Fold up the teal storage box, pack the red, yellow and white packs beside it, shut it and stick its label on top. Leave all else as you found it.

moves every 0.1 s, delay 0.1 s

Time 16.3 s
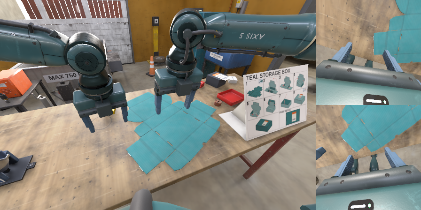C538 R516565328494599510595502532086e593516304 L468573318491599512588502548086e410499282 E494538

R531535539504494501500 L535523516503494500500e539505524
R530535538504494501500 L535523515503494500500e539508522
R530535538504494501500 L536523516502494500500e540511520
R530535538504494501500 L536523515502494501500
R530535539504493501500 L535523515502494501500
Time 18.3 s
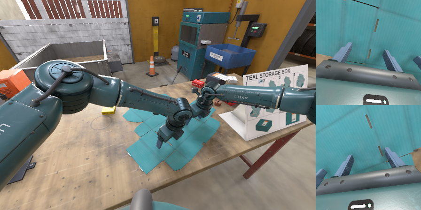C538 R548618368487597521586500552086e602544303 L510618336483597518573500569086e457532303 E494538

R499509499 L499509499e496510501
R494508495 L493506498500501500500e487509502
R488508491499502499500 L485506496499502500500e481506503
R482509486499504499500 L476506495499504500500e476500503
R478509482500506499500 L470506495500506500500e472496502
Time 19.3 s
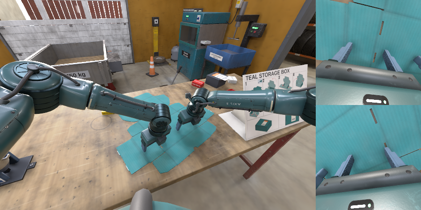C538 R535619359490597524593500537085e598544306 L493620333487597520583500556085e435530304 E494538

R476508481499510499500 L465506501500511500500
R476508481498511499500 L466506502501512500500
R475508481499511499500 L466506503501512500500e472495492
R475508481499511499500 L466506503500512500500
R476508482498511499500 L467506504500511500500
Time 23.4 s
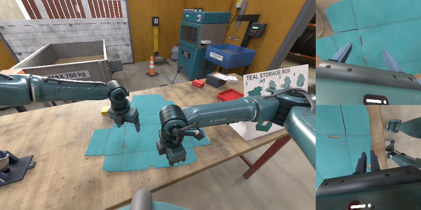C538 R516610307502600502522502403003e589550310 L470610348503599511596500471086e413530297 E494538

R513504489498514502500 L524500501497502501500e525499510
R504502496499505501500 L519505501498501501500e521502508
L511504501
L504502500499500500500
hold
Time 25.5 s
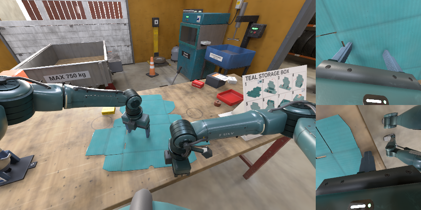C537 R518621305500600500510500401000e592556308 L477621349502600507595501469086e422537303 E494538

R499501508
R499499505
R500497504
R500494504
R500492505
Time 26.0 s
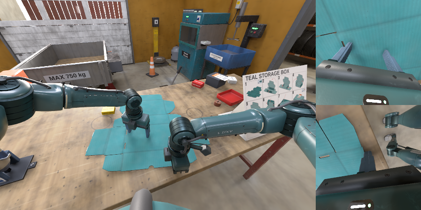C537 R518620307500600500510500400000e592556308 L477621349502600507595501469086e422537302 E494538

R500490505
R500488506
R499485508
R499484510
R499485511502500500500
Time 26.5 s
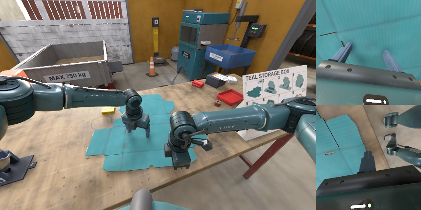C537 R518614309500600500510500400000e593552309 L477621349502600507595501469086e422537302 E494538

R499485513504500500500
R498486516507500501500
R498488519510500501500
R498490522513500501500
R498493524515500501500 L500518500
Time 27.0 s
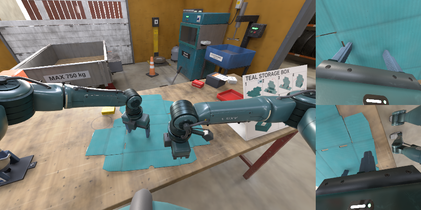C537 R517606316499599513509513401000e593548309 L477621349502600507595501469086e422537302 E494538

R497497527517500502500 L500517500
R497501529518500502500 L500515500
R497505530518499502500e500501500 L500513500
R497508528516499502500e499503500 L500511500
R498511525513500502500e498505500
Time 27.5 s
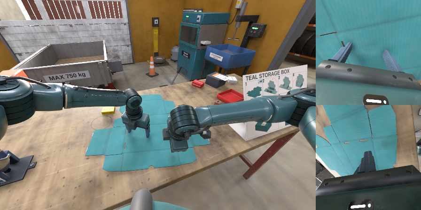C538 R516605329496590543509544410000e593548309 L477621348501600507595501469086e422537302 E494538

R498513520510500501500e499509500
R499509512506500500500e498507500
R500502504501499499500e499502500
R501493497494494496500e500488501
R501484492487488492500e500480502
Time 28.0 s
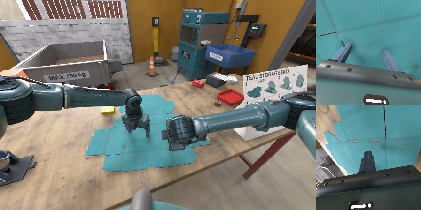C538 R515609335495585553511553416000e592549309 L477621348502600507595501469086e422537302 E494538

R502478485483480489500 Le501502500
R503477476481472487500
R504483467480466487500
R504494460479463488500
R504506460480462491500
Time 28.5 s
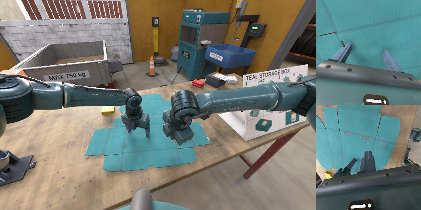C538 R517598322497598522558519421000e593538309 L478620348502600507595501469086e423536302 E494538

R505513465482463495500
R511518478491468503500
R518519492501475512500
R522518500505479517500
R522517502506480518500
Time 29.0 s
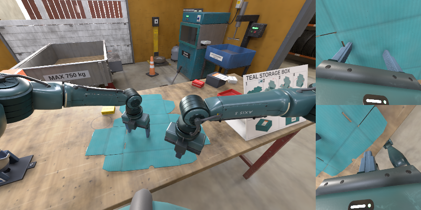C538 R523605310487599504592514464000e607544300 L478620348502600507595501469086e423536302 E494538

R521516506506480517500
R521516509506479517500
R521515511506479517500
R520513511506481516500
R513508508504488511500
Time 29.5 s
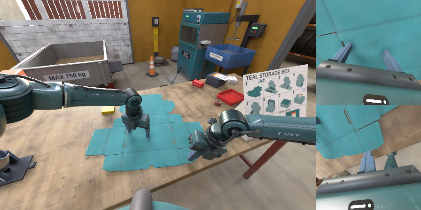C538 R534613313455589504589545501000e625548278 L477620348502600507595501469086e423536302 E494538

hold
R499501502
hold
R500500501500502499500
R501496496497513496500
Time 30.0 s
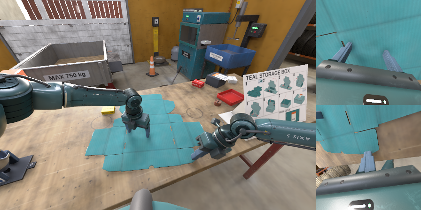C538 R536614315449586503586551508000e626548276 L478620348502600507595501469086e423536302 E494538

R501492491493525493500
R497494490491531492500
R491498491490532491500e489499520
R487502492490532491500e481501530
R485504493491533492500
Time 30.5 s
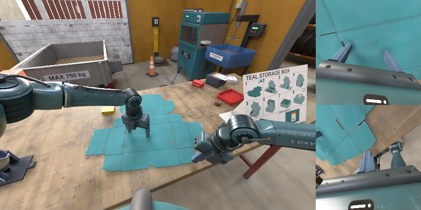C538 R534612310464593512585537462000e622548283 L477621348502600507595501469086e423536302 E494538

R484505492491533492500
R484504492490533492500
R484505492490532492500
R484505491490532491500
R484504491491532491500
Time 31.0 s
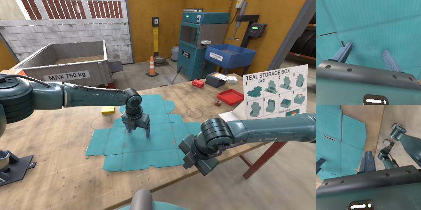C538 R526614305486598510552516416000e606553300 L478620348502600507595501469086e423536302 E494538

R484505492491532492500e464506523
R487512499493525494500
R490517507495517496500
R495514507497509498500
hold
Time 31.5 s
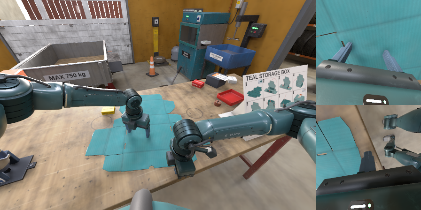C538 R519619304500600500511500401000e593557307 L478621348502600507595501469086e423536302 E494538

hold
hold
hold
hold
R499501503
hold
